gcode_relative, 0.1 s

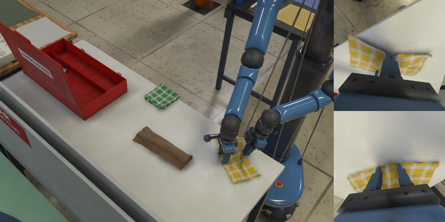R 562 -33 20, -1 0 -100, -60 -80 0, 42. L 479 33 35, 22 -15 -96, 57 82 0, 2. Base. Camera 1457 400 1305, -52 -46 -72, -68 74 3

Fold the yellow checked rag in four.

T1 G91 G1 X-0.3 Y-0.4 Z-2.4
T2 G91 G1 X0.0 Y0.0 Z0.0 A0.0 B0.0 C0.0 S0.0
